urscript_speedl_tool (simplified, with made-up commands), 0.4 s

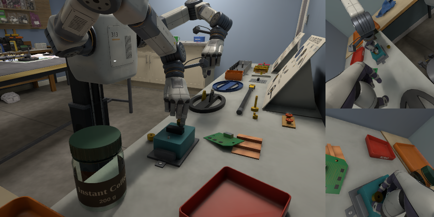R 55 275 612, -1 100 1, 9 1 -100, 10, tips 16 29 124, 15 64 125, 7 43 65, -10 41 58, -22 41 52. L 182 174 865, 0 100 0, 47 0 88, 20, tips 15 -22 124, 15 -71 126, 6 -44 74, -10 -40 66, -22 -39 60. Camera 354, 0 35 93, 100 1 0

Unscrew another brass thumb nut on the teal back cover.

right: speedl(in_tool([0.003, 0.000, -0.001, 0.00, 0.01, -2.02]), a=5)
right: rq_move(255)
right: set_thumb([0.000, 0.000, 0.000])
right: set_index([0.000, 0.000, 0.000])
right: set_middle([0.000, 0.003, -0.004])
right: set_ring([0.000, 0.002, -0.003])
right: set_little([0.000, 0.000, 0.000])
left: speedl(in_tool([0.000, 0.000, 0.000, 0.00, 0.00, 0.00]), a=5)
left: rq_move(202)
left: set_thumb([0.000, 0.000, 0.000])
left: set_index([0.000, 0.000, 0.000])
left: set_middle([0.000, 0.000, 0.000])
left: set_ring([0.000, 0.000, 0.000])
left: set_little([0.000, 0.000, 0.000])
